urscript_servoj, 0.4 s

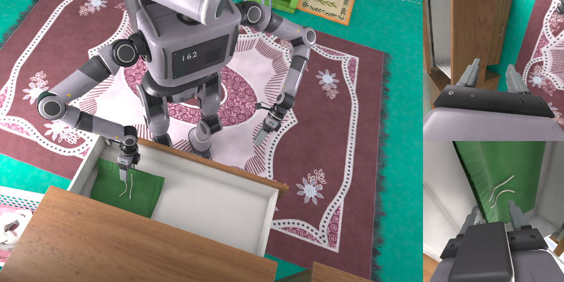R joints 43 76 -96 125 25 -66 27, 284 -387 775, 25 -25 -93, 67 -66 35, 64. L joints 37 60 -71 106 -96 31 -111, 409 176 824, 28 -65 -71, -52 52 -68, 59. Torso joints 423. Camera 866 -427 2121, -37 28 -89, 46 88 9
servoj([0.7553, 1.3327, -1.6721, 2.1758, 0.4303, -1.1461, 0.4767]) # right
rq_move(82) # right
servoj([0.6505, 1.0390, -1.2326, 1.8534, -1.6758, 0.5473, -1.9447]) # left
rq_move(95) # left
set_torso([0.423])

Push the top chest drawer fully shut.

servoj([0.8239, 1.3458, -1.7338, 2.2117, 0.5972, -1.0912, 0.4215]) # right
servoj([0.6552, 1.0439, -1.2304, 1.8620, -1.6771, 0.5528, -1.9366]) # left
set_torso([0.419])
